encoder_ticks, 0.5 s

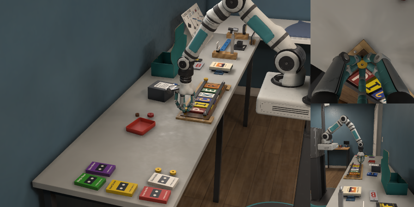R joints 9 42 108 0 30 88, 558 -77 54, 0 0 -100, -11 -99 0, 20, tips 0 -18 146, 17 -5 146, 11 15 146, -10 15 146, -17 -6 146. Torso joints 733. Base. Camera -37 2014 1078, 31 -85 -42, -94 -34 -1
2149,2526,3274,2047,2394,3045,20,0,-18,146,17,-5,146,11,15,146,-10,15,146,-17,-6,146,733,0,0,2048

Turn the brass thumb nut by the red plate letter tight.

2149,2525,3275,2049,2392,3720,6,0,-13,143,9,-3,142,5,9,142,-5,7,142,-10,-3,141,733,0,0,2048
